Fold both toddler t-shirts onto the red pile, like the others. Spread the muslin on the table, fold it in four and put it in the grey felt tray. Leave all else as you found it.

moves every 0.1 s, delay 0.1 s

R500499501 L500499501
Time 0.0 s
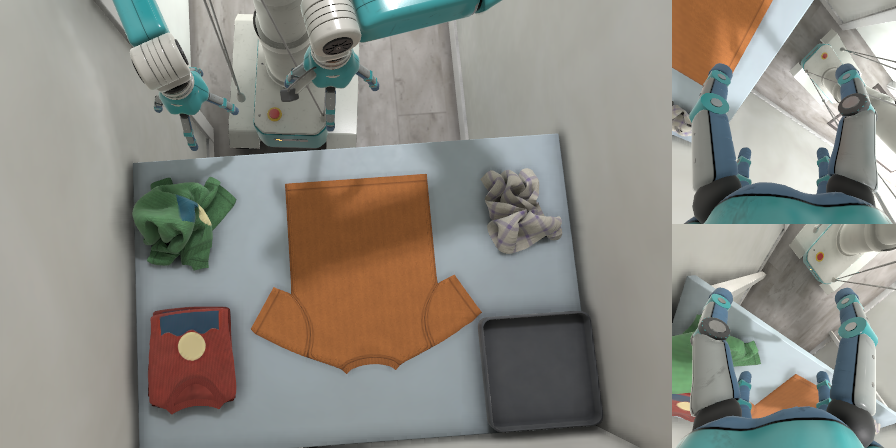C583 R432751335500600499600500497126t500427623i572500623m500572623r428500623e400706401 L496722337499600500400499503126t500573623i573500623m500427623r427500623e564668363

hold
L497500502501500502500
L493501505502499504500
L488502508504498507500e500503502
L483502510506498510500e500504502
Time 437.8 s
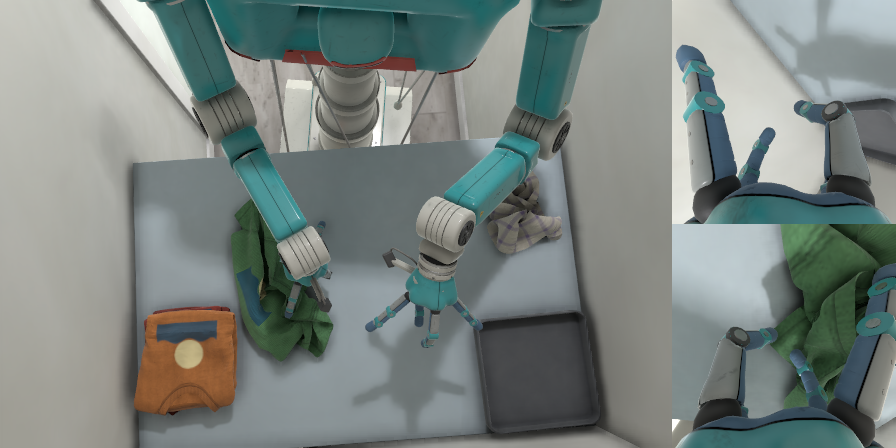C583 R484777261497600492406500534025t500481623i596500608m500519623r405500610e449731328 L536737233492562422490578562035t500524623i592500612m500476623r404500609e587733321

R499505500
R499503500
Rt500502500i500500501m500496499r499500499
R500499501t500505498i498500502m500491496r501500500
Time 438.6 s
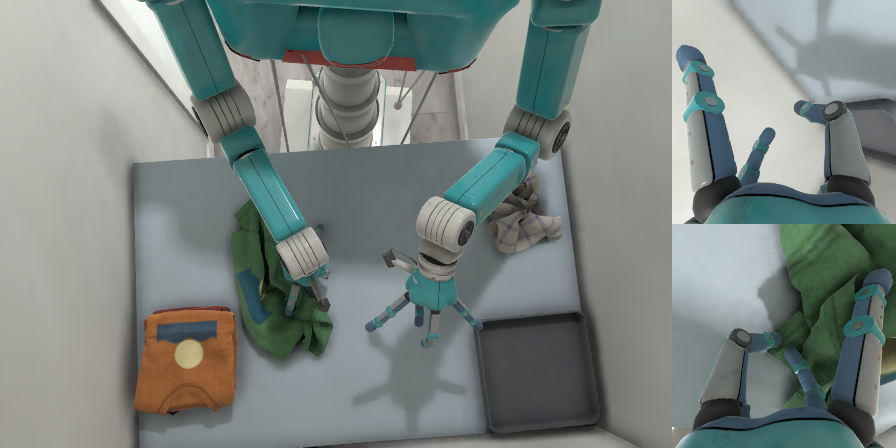C583 R483779260497600492406499534008t500487620i589500615m500509619r412500616e449731328 L536737233492562422490578562035t500524623i592500612m500476623r404500609e587733321

Rt500497502i499500500m500504503r499500499
Ri502500499m500504502r498500498
R500500501t500499501i503500497m500503502r497500497e496500498
R500501501t500499501i505500496r495500496
R499502500i505500496m500502501r494500495
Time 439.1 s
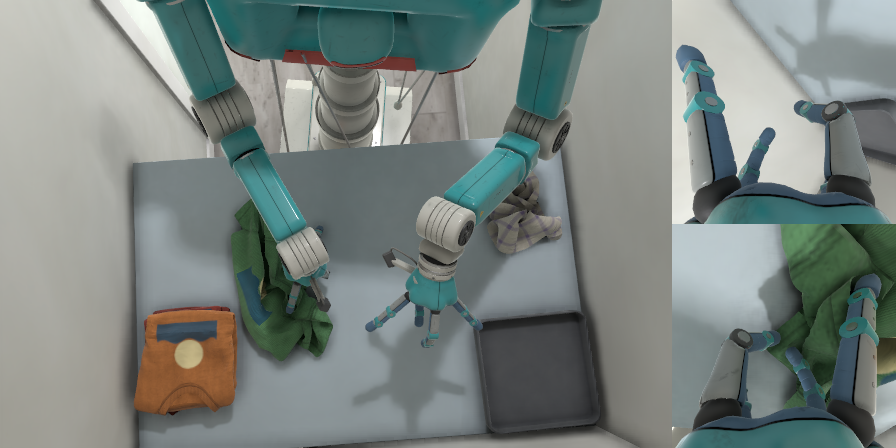C583 R483779261497600492406499533014t500485622i588500615m500513622r413500616e448731327 L536737233492562422490578562035t500524623i592500612m500476623r404500609e587733321

R500502500i505500496r494500495
R500501500i505500496r494500495
R500501500
hold
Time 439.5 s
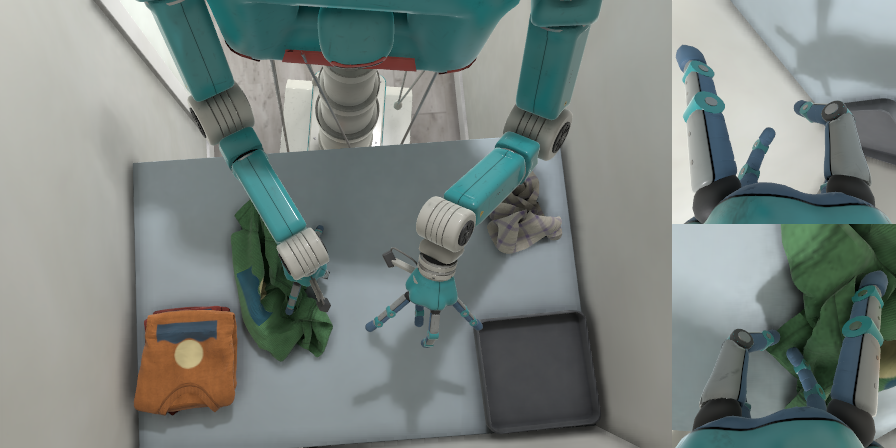C583 R483780260497600492406499534015t500485622i591500613m500514622r410500614e448731327 L536737233492562422490578562035t500524623i592500612m500476623r404500609e587733321

Ri502500498
Rr496500497
hold
Ri502500498
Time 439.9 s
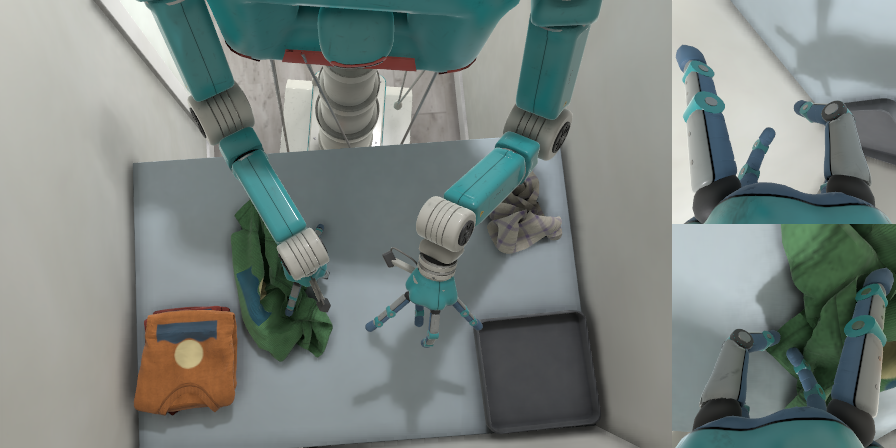C583 R483780260497600492406500533015t500485622i592500612m500514622r408500612e448731327 L536737233492562422490578562035t500524623i592500612m500476623r404500609e587733321

hold
R499501501t500505498m500493497
R498501501t500516491i501500499m500478486r501500501
R497501502t500526482i499500501m500466471r504500503
R497501502t500526479i497500502m500467467r506500505
